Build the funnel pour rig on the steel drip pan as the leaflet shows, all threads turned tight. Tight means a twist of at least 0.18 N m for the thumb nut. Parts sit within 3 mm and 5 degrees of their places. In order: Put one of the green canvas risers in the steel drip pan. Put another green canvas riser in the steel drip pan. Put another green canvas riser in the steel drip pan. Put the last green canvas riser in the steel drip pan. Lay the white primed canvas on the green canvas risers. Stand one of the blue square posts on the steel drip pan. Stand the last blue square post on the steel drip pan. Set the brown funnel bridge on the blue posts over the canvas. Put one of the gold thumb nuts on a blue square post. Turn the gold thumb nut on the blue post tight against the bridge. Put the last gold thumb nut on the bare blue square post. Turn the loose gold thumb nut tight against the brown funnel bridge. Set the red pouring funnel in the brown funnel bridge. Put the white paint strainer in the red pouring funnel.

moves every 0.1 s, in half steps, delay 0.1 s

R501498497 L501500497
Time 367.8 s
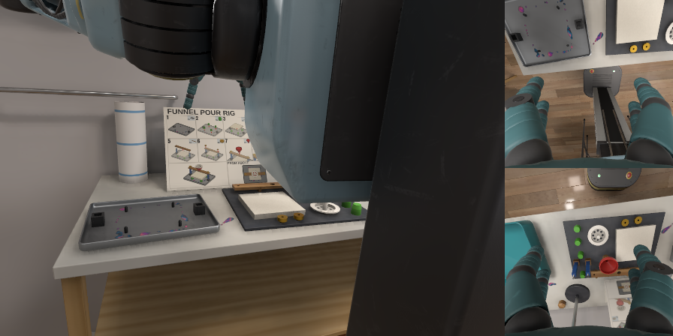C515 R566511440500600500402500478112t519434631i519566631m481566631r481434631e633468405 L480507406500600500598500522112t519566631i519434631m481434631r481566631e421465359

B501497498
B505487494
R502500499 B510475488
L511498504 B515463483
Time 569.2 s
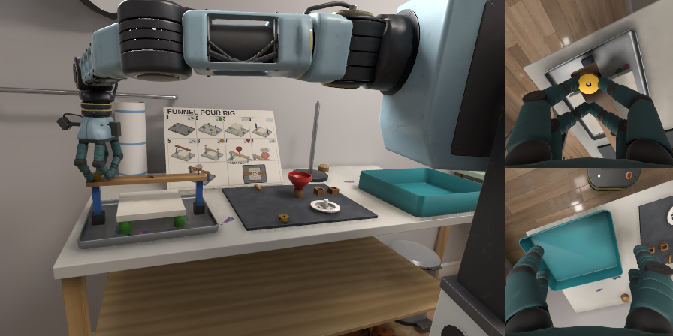C515 R640511463500600500400500497112t519434631i519566631m481566631r481434631e699468416 L413551410500600500511500599019t519517630i519482631m481496626r481505627e464485354

L501496493500538500500
L501498493501540502500
L501498493501530502500
hold
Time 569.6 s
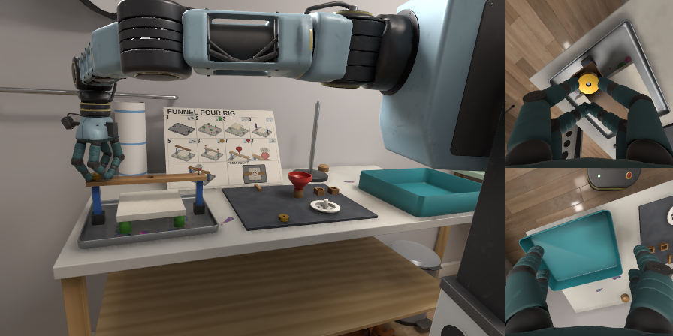C515 R640511463500600500400500497112t519434631i519566631m481566631r481434631e699468416 L412551409500600500531500595019t519517630i519482631m481496626r481505626e465485354

hold
hold
L501496497500512500500
L500496496500524500500
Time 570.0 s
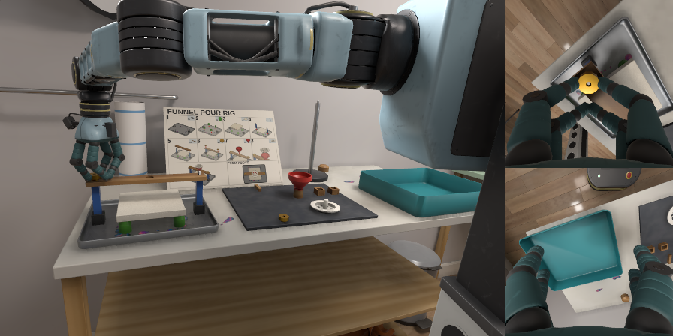C515 R640511463500600500400500497112t519434631i519566631m481566631r481434631e699468416 L412551409500600500534500594019t519517630i519482631m481496626r481505626e465485354

L501496493500532500500
L501496493500532500500
L501496493500524500500
hold
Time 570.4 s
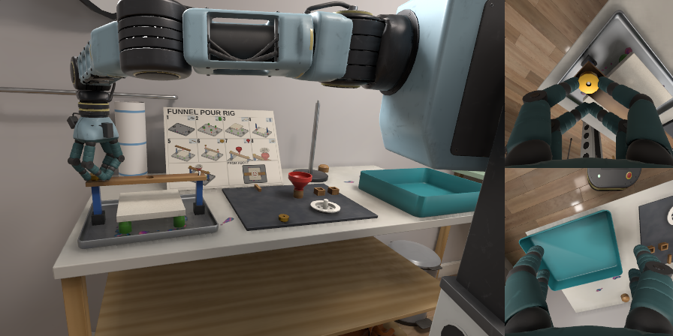C515 R640511463500600500400500497112t519434631i519566631m481566631r481434631e699468416 L412550408500600500550500586019t520517630i519482631m481496626r481505626e465485353

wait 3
Li501543469
Lt499485494i501525488m500516490r500484490
Lt500499500i500500501m500499500r500499500
L502494499t500502500i500498500m500498500r500502500
Lt500504500i500496500m500496500r500504500
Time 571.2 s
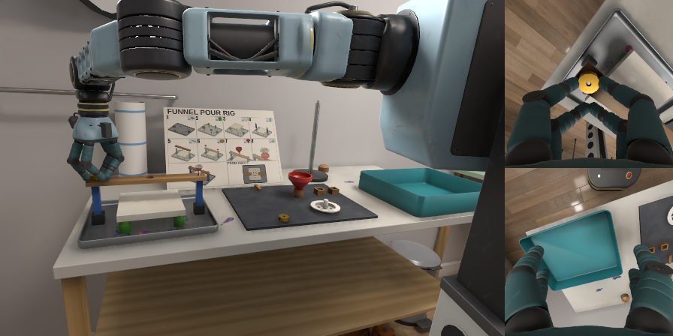C515 R640511463500600500400500497112t519434631i519566631m481566631r481434631e699468416 L412550408500600500551500586023t520519630i519480632m481493627r481507627e465485353

L502484499t499509500i500492499m500486502r500513502
L503462497t499511500i500491499m500484503r500516503e502506495
L510436498t499505501i500495500m500485503r500515503
L520410500502496499500m500490502r500510502
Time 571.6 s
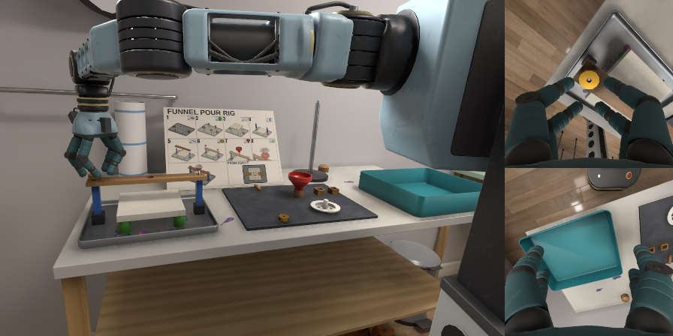C515 R640511463500600500400500497112t519434631i519566631m481566631r481434631e699468416 L412545408500600500552500586041t519529631i519472631m481480630r481521630e465485352

L546410506500492500500m500494501r500506501
L579428511500486500500i500501500m500496501
L607464514500482500500r500502501e511506460
L618500516499478498500e515514459
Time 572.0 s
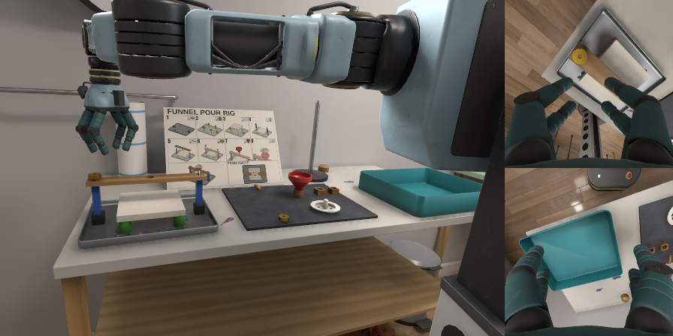C515 R640511463500600500400500497112t519434631i519566631m481566631r481434631e699468416 L424532410499600500546500589039t519528631i519472631m481474631r481526631e466485346

L624528518499476498500
L624542518499476498500
L625546517501478497500
L625546517501478497500e506506489
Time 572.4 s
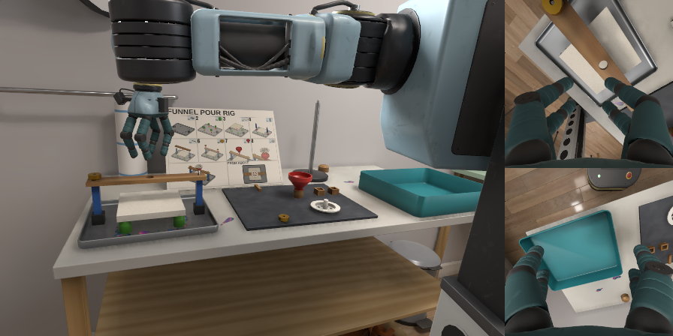C515 R640511463500600500400500497112t519434631i519566631m481566631r481434631e699468416 L445538414498600500533501595039t519528631i519472631m481473631r481527631e469487340

L625546517501478497500e503506492
L626546519501478497500e498504505
L625548517500478496500e494500516
L625546517500476496500e490496526
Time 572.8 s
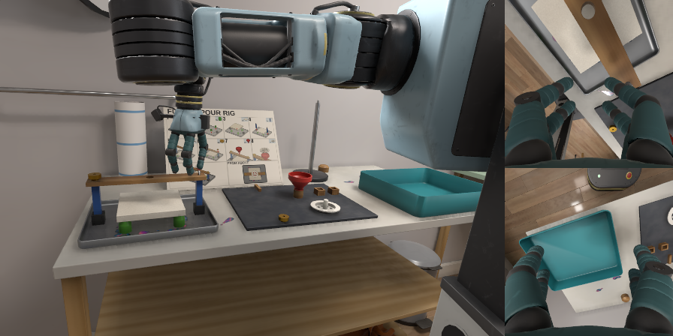C515 R640511463500600500400500497112t519434631i519566631m481566631r481434631e699468416 L467546417499600500520500598039t519528631i519472631m481473631r481527631e469487340

L624546518501476497500e486496539
L624546518501478497500e483494551
L624548518501478497500e481496561
L625548515501478497500e482498578
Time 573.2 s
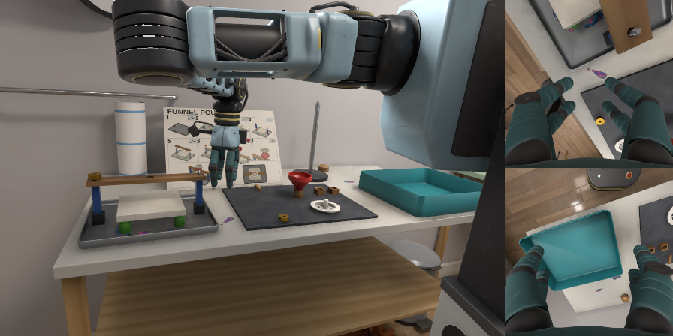C515 R640511463500600500400500497112t519434631i519566631m481566631r481434631e699468416 L488555421499600500506500600039t519528631i519472631m481473631r481527631e466486349

L623548516501478497500
L623546516499478498500
L623546516499476498500
L621546517501478497500
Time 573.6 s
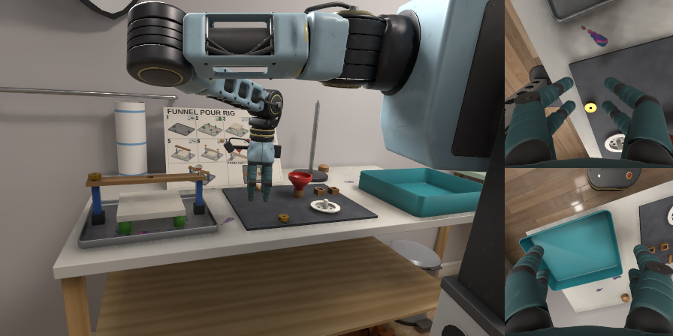C515 R640511463500600500400500497112t519434631i519566631m481566631r481434631e699468416 L509563424499600500492500600039t519528631i519472631m481473631r481527631e463486368

L609542513501480497500
L587532510501484497500
L561522504
L532510499501494497500
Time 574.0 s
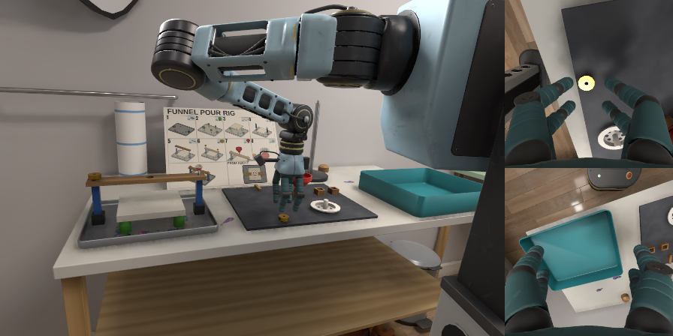C515 R640511463500600500400500497112t519434631i519566631m481566631r481434631e699468416 L525569426499600500482500598039t519528631i519472631m481473631r481527631e466487387

hold
hold
hold
hold
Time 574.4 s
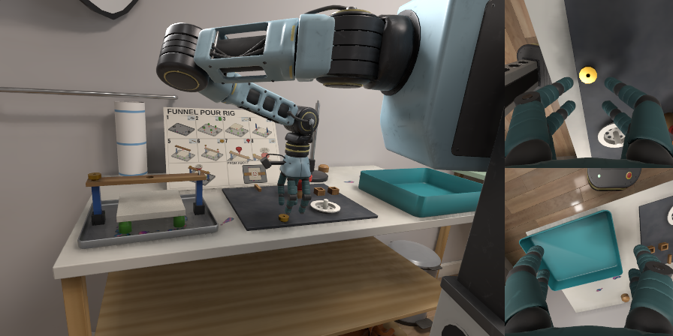C515 R640511463500600500400500497112t519434631i519566631m481566631r481434631e699468416 L527570426500600500481499598039t519528631i519472631m481473631r481527631e467487388

hold
L499500498
L497502499
hold
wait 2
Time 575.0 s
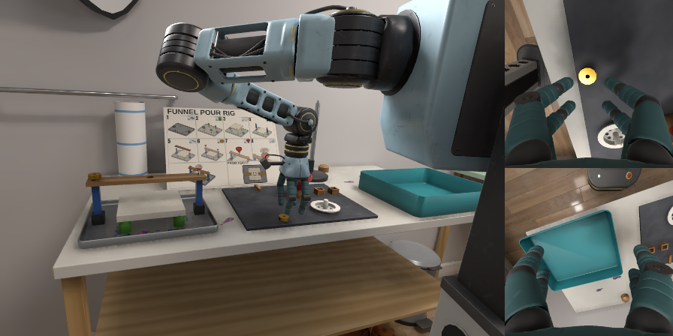C515 R640511463500600500400500497112t519434631i519566631m481566631r481434631e699468416 L526570427500600500481500598039t519528631i519472631m481473631r481527631e467487387

L503516497
L503532497500498500500
L503538497
L501534497e508506518
